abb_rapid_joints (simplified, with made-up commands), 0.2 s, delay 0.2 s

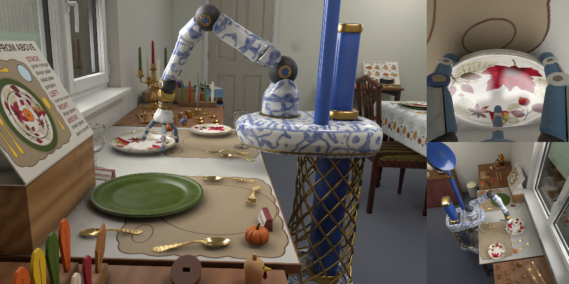R joints 0 51 -20 103 36 25 -87, 539 -130 36, 12 -4 -99, 74 67 6, 142, tips 0 -84 146, 75 42 145, -71 41 147. Torso joints 557. Base. Camera 318 1464 457, 0 -97 -25, -100 0 2
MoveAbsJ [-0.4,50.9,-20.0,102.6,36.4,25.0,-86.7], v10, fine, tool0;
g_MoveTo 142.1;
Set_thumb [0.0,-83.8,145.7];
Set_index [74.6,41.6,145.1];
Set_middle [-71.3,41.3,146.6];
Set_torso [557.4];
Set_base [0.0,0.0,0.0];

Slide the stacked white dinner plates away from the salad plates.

MoveAbsJ [0.5,59.6,-23.0,83.3,33.4,35.6,-80.3], v400, fine, tool0;
g_MoveTo 135.8;
Set_thumb [0.0,-79.5,147.7];
Set_index [66.8,40.6,148.3];
Set_middle [-70.5,41.4,146.2];
Set_base [-0.1,0.0,0.0];
